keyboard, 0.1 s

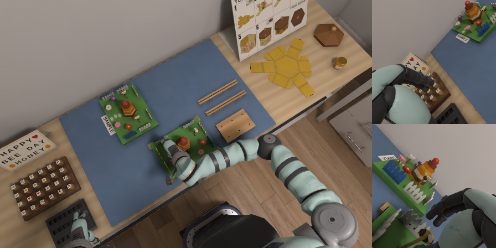R -73 1010 246, -15 95 27, -48 -31 82, 38, tips 13 14 105, 21 64 105, 5 64 105. L -292 846 -45, 0 100 0, 53 0 -85, 81, tips 13 10 103, 18 -89 104, 3 -89 105. Base. Camera 1098, 0 95 32, 100 0 0

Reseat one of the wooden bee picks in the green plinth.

R> d1 q1
